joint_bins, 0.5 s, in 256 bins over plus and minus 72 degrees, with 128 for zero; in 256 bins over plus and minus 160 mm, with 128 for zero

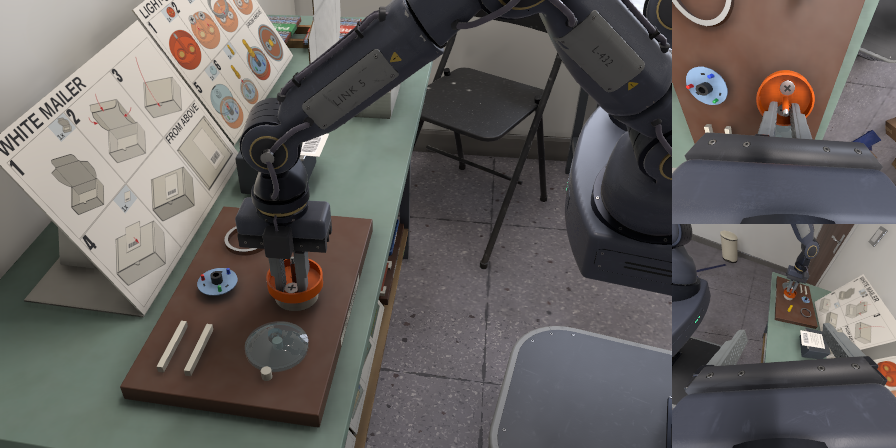R joints 6 18 3 98 45 74 43, 446 -88 317, 0 90 -43, 89 20 40, 110. L joints 19 37 -10 83 -15 52 84, 488 435 63, 0 0 -100, -97 -23 0, 18. Torso joints 496. Base. Camera 149 1024 670, 33 -72 -61, -92 -38 -5

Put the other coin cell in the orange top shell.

128 128 128 128 128 128 128 255 128 128 128 128 128 128 128 78 128 128 128 128
